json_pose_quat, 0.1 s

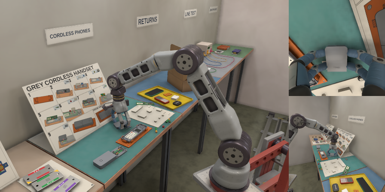R 631 -476 805, -4 5 -100, 0 -100 -5, 47, tips 18 -33 135, 18 31 132, -18 31 131, -18 -32 132. Base. Camera 1078 524 1467, -46 -79 -41, -87 50 2
{"arm": {"position": [0.631, -0.476, 0.805], "rotation": [0.024, -1.000, 0.000, 0.020], "gripper": 0.047, "thumb": [0.018, -0.033, 0.135], "index": [0.018, 0.031, 0.132], "middle": [-0.018, 0.031, 0.131], "ring": [-0.018, -0.032, 0.132]}, "base": [0.000, 0.000, 0.000]}

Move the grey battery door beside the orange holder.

{"arm": {"position": [0.632, -0.475, 0.805], "gripper": 0.032, "thumb": [0.018, -0.028, 0.135], "index": [0.018, 0.024, 0.130], "middle": [-0.018, 0.023, 0.130], "ring": [-0.018, -0.023, 0.129]}}
